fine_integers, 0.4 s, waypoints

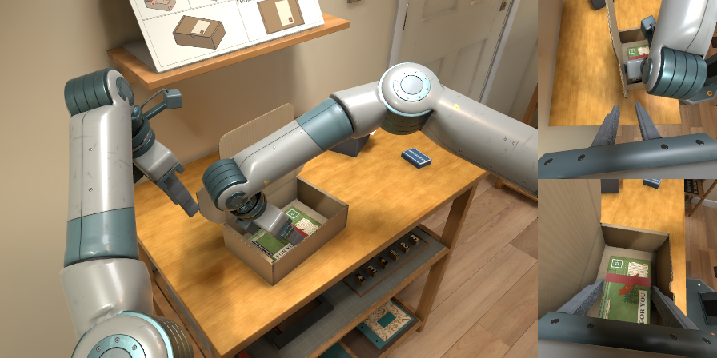R 630 -19 20, -4 -53 -85, -100 8 0, 107. L 721 159 181, -2 -34 -94, -100 8 -1, 36. Base. Camera 224 455 668, 54 -57 -62, -74 -67 -3
63006,-1903,1951,18235,-19665,5264,10689,72076,15936,18058,19443,-21067,3502,3600,0,0,0

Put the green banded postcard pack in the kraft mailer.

63118,-1953,5421,18233,-19669,5255,10648,72138,15917,18025,19450,-21072,3480,3600,5,2,3
